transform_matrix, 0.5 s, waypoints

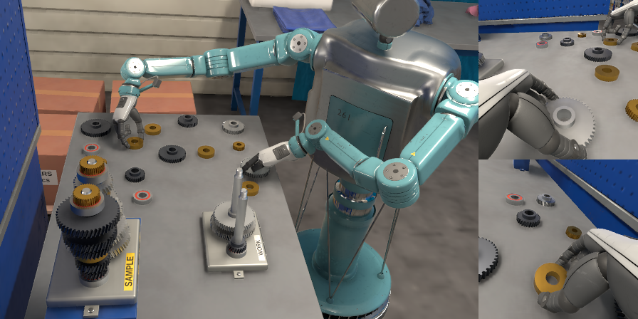R 511 -549 15, -4 41 -91, 100 9 0, 28, tips 15 17 124, 16 76 125, 6 44 72. L 345 -199 16, -15 -57 -81, -97 26 0, 54, tips 16 1 125, 16 -94 126, 6 -43 72. Base. Camera 1396 453 879, -68 -46 -57, -61 78 10
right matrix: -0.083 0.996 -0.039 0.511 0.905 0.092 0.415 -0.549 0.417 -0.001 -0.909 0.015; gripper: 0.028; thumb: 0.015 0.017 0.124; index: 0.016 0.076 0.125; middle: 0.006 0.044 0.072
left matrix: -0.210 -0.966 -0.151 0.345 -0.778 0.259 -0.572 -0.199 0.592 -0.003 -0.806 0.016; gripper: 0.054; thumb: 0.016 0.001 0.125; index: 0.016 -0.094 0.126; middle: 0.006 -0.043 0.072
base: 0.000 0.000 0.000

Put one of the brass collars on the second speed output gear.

right matrix: -0.084 0.996 -0.038 0.511 0.904 0.092 0.418 -0.546 0.420 0.000 -0.908 0.021; gripper: 0.013; thumb: 0.019 0.055 0.112; index: 0.020 0.040 0.112; middle: 0.006 0.044 0.066
left matrix: -0.208 -0.967 -0.147 0.344 -0.781 0.255 -0.570 -0.200 0.588 -0.004 -0.808 0.014; gripper: 0.039; thumb: 0.017 -0.042 0.121; index: 0.018 -0.052 0.122; middle: 0.006 -0.043 0.067
